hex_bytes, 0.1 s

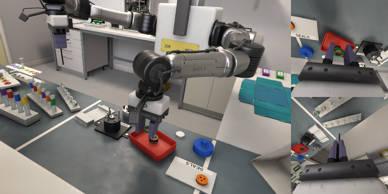R -304 177 727, 0 100 0, -54 0 84, 3. L 24 320 432, 0 100 -1, -88 1 48, 29. Base. Camera 414, 3 46 89, 100 -6 0

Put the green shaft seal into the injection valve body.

800800800800800800FFF7C99227C0800800800FF1800800800
